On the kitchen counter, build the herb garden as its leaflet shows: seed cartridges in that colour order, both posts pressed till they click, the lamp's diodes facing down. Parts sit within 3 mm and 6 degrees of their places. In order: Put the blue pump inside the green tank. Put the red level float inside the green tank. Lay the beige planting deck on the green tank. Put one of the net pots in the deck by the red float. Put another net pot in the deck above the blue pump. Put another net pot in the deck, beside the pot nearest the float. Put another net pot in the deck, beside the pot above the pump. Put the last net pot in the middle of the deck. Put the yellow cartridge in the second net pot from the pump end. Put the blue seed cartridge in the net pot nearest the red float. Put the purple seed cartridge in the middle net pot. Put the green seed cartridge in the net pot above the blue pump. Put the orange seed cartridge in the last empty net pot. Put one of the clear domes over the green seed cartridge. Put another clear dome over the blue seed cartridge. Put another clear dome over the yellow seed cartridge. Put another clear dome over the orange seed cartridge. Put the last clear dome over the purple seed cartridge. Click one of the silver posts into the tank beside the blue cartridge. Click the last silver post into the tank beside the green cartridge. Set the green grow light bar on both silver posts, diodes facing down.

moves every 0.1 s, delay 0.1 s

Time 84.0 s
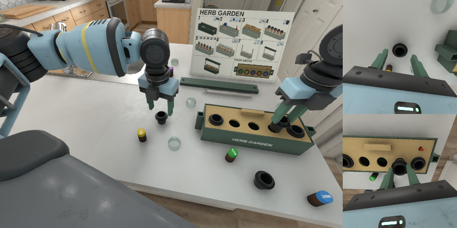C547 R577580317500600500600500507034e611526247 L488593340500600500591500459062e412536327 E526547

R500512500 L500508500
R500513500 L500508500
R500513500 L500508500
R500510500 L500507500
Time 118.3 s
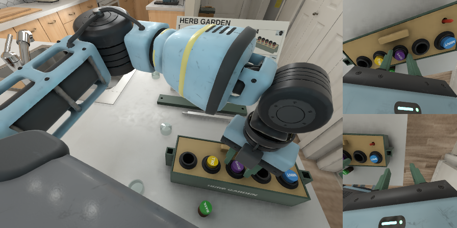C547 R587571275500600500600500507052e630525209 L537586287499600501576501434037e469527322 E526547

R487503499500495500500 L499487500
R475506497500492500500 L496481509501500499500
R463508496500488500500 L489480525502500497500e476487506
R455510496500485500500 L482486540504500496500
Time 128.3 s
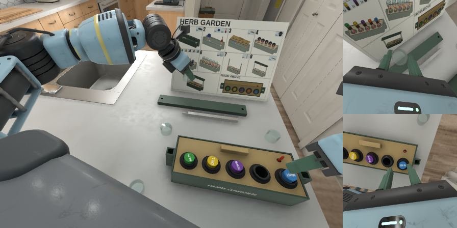C547 R567574281496598519599501517038e627524218 L517580374550582529550500414041e419539329 E526547

R543495492504515500500 L544487483500507500500
R532497495503511499500 L532491487500505500500
R518498497501506499500 L519494492500503499500
R507499499 Le505495500
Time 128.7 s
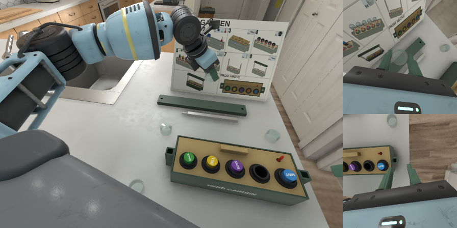C547 R585572278500597526600501496038e631528202 L536575367552582524541500409041e434537331 E526547

R501500500500501500500
hold
L500500500
B500499501
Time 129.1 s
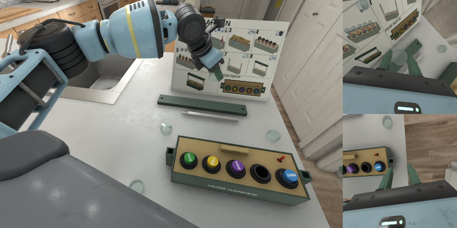C547 R587571277501597526600501494038e632529200 L538574366553581523540499408041e435535331 E526547

B499498503
B498495507
B497492511
B496489514
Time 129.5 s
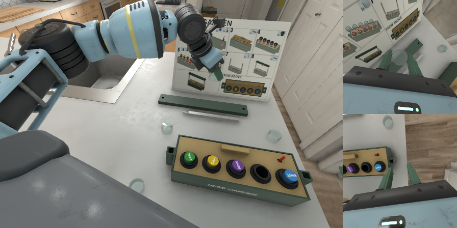C547 R587571277501597526600501494038e632529199 L538574366553581523540499409041e436535331 E526547

B495486517
B494484521
B493482525
B492479528
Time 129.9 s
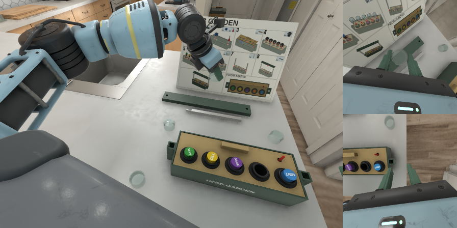C547 R587571277501597526600501494038e631529199 L538574366553582523540499409041e436535332 E526547

B491477530
B491474533
B491472536
B490470539
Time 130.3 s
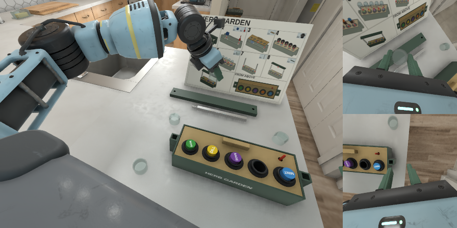C547 R587571277501597526600501494038e631529199 L538574366553581523540499409041e436535333 E526547

B489469541
B488467543
B488466545
B488464547
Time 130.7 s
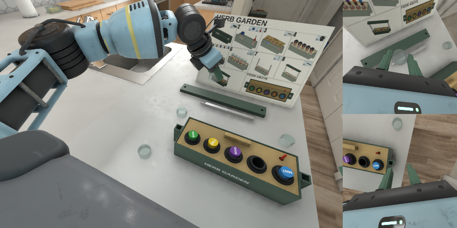C547 R587571277501597526600501494038e631529199 L538574366553581523540499409041e436535333 E526547

L501500500500500501500 B488463548
B487462550
B487461551
B487460551
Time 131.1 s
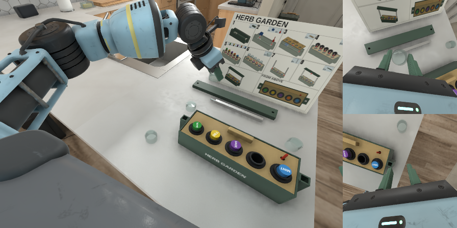C547 R587571277501597526600501494038e630529199 L538574366553582523540500409041e437535333 E526547

B486460552
B486460552
B487460552
B487460552
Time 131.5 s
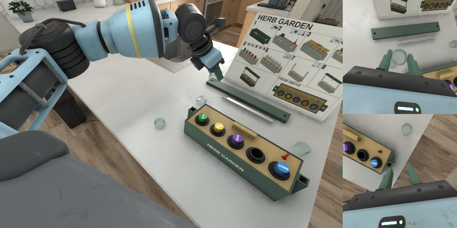C547 R587571277501597526600501494038e630529199 L538574366553582523540500409041e437535333 E526547

R501500501 B487460552
B487461551
B487462550
B487462549
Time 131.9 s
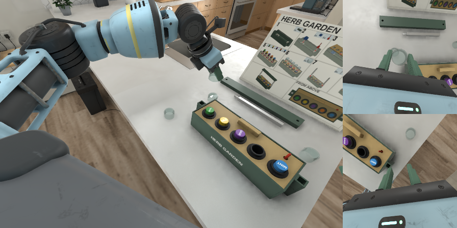C547 R587571277501597526600501494038e630529199 L538574366553582523540500409041e437535333 E526547

B487463548
B488465546
B489467544
B489468541
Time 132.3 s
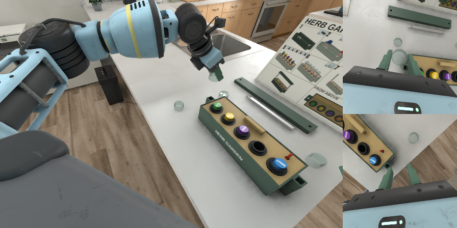C547 R587571277501597526600501494038e630529199 L538574366553582523540500409041e436535333 E526547

B489470539
B490472537
L500500500 B491474534
B492476531
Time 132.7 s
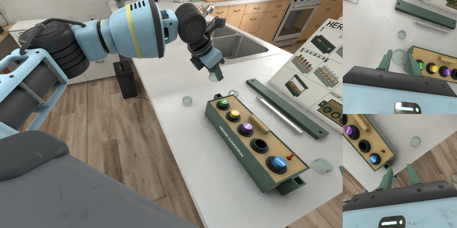C547 R587571277501597526600501494038e631529200 L538574366553582523540500409041e436535333 E526547

B492479528
B493481525
B494483522
B495486519
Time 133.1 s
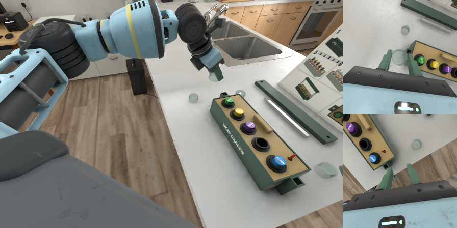C547 R587571277501597526600501494038e631529200 L538574366553582523540500409041e436535332 E526547

B496489515
B497491512
B497494508
B498497504
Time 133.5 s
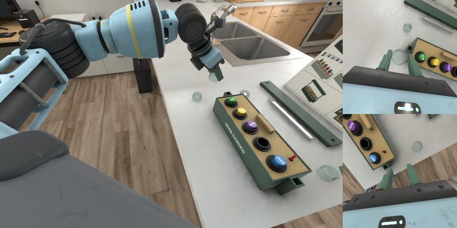C547 R587571277501597526600501494038e632529200 L538574366553582523540500409041e436535331 E526547

hold
hold
hold
hold
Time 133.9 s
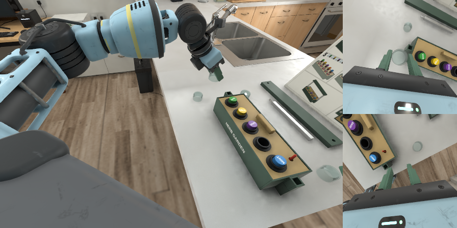C547 R587571277501597526600501494038e632529200 L538574366553582523540500409041e436535330 E526547

hold
hold
B500497502
B500492505
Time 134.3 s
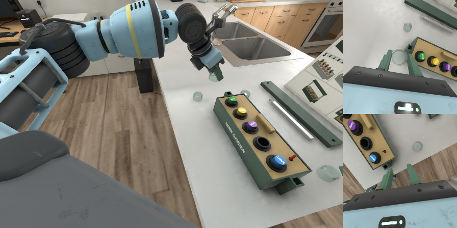C547 R587571277501597526600501494038e632529200 L538574366553582523540500409041e436535331 E526547

B499488508
B499484510
B499480512
B500477514
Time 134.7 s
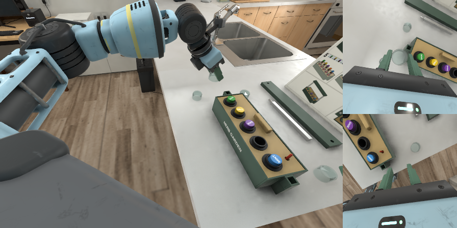C547 R587571277501597526600501494038e631529200 L538574366553582523540500409041e436535331 E526547

B500474516
B499471518
B499469520
B499467521
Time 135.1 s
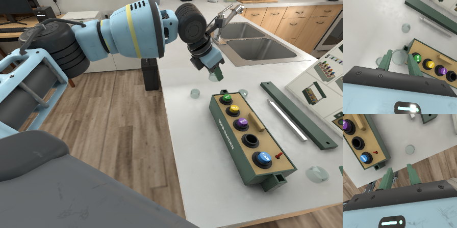C547 R587571277501597526600501494038e630529200 L538574366553582523540500409041e435535332 E526547

B499465522
B499463523
B499462524
B499462524
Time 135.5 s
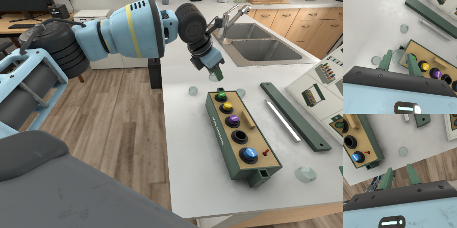C547 R587571277501597526600501494038e630529200 L538574366553582523540500409041e435535332 E526547

B499463523
B499463523
B499464523
B499465522
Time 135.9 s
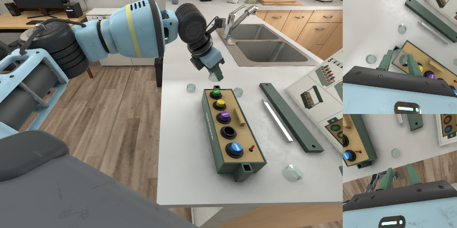C547 R587571277501597526600501494038e630529200 L538574366553582523540500409041e435535332 E526547

B499467521
B499469519
B499472517
B500475516
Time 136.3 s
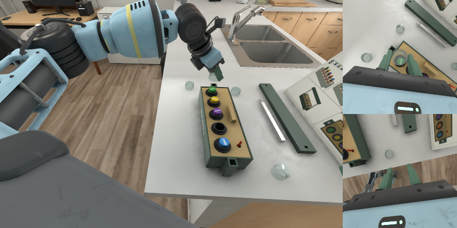C547 R587571277501597526600501494038e630529200 L538574366553582523540500409041e435535332 E526547

B500479514
B499482511
B499486509
B499490507
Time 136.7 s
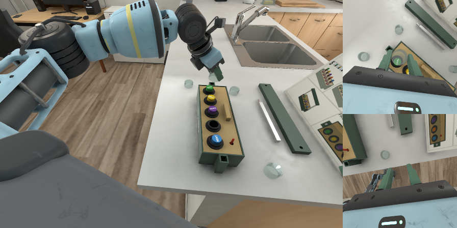C547 R587571277501597526600501494038e631529200 L538574366553582523540500409041e435535331 E526547

B500494504
hold
hold
hold
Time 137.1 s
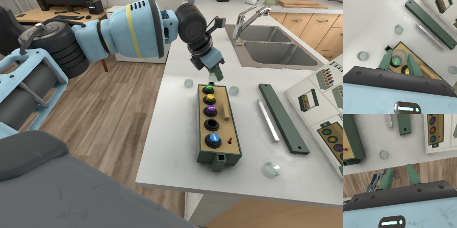C547 R587571277501597526600501494038e632529200 L538574366553582523540500409041e436535330 E526547

hold
hold
hold
hold
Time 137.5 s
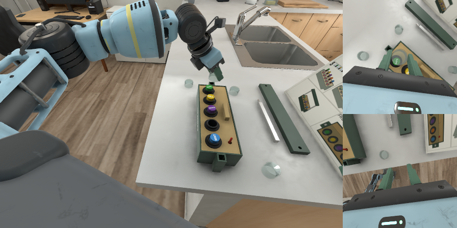C547 R587571277501597526600501494038e632529200 L538574366553582523540500409041e436535331 E526547

hold
E490500
E465500
E433500
E407500
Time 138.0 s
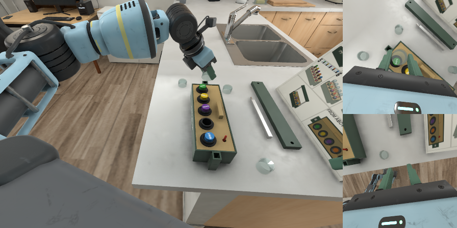C547 R583571284499597526600501502038e634529211 L527574369551582527547500412041e428535325 E521547

E399500
E412500
E442500
hold
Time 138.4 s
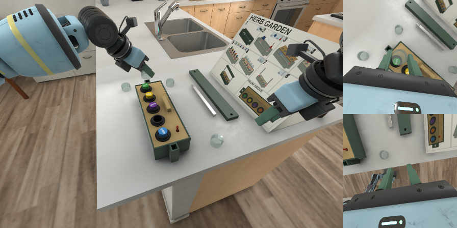C547 R555571313489597523591501541038e630529266 L470574369536582545578500438041e396535290 E498547

hold
hold
hold
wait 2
R510502502499500500514 L495499493
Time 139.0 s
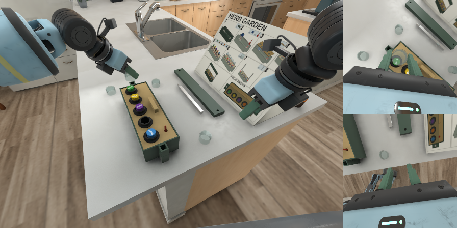C547 R550571317487597522588501547038e628529274 L461574367533582547582500443041e393535284 E494547

R522504505499500499500 L490498484
R536505508498500498500 L483497472
R547507510497500498500 L478496463
R552508511497500498500 L475495460
